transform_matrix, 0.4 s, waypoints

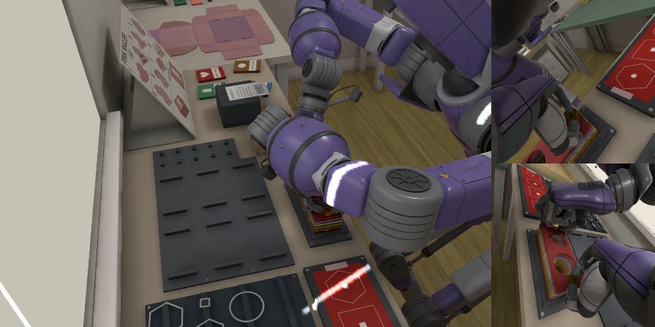R 416 -69 51, 1 1 -100, 67 74 1, 7, tips 18 32 107, 19 61 108, 6 45 63, -10 43 56. L 413 64 51, -3 0 -100, 93 -37 -3, 6, tips 18 -32 106, 18 -61 108, 7 -45 63, -10 -43 56. Base. Camera 666 669 717, -12 -77 -63, -98 21 -7
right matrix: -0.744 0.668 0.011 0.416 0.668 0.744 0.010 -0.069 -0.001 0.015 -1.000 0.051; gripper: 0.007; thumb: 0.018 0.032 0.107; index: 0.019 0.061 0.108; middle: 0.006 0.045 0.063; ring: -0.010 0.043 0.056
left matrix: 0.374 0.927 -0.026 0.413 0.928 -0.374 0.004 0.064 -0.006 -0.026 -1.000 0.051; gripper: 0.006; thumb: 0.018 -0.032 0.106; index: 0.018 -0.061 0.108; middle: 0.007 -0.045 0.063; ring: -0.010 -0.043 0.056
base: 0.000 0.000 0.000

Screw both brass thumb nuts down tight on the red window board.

right matrix: -0.911 0.412 0.010 0.416 0.412 0.911 0.016 -0.068 -0.003 0.019 -1.000 0.052; gripper: 0.011; thumb: 0.017 0.028 0.107; index: 0.018 0.064 0.108; middle: 0.006 0.044 0.063
left matrix: 0.079 0.997 -0.019 0.415 0.997 -0.079 0.000 0.064 -0.001 -0.018 -1.000 0.051; gripper: 0.011; thumb: 0.019 -0.028 0.107; index: 0.018 -0.064 0.108
